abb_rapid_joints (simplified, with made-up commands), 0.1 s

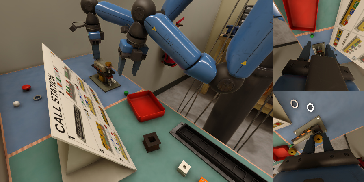R joints -10 33 74 0 -107 167, 616 -124 136, 0 0 -100, 39 -92 0, 29. L joints -22 2 123 0 -111 133, 440 73 158, 22 -9 -97, 91 38 17, 50. Torso joints 800. Base. Camera 404 579 440, -1 -80 -60, -100 -2 5
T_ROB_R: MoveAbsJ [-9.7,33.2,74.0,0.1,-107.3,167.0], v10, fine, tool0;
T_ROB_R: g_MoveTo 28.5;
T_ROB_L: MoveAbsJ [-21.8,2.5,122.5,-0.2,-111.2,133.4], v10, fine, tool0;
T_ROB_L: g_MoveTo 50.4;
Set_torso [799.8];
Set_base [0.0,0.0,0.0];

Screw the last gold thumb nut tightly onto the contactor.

T_ROB_R: MoveAbsJ [-9.7,33.2,74.0,0.1,-107.3,167.4], v10, fine, tool0;
T_ROB_R: g_MoveTo 44.6;
Set_base [-0.1,-0.1,0.0];
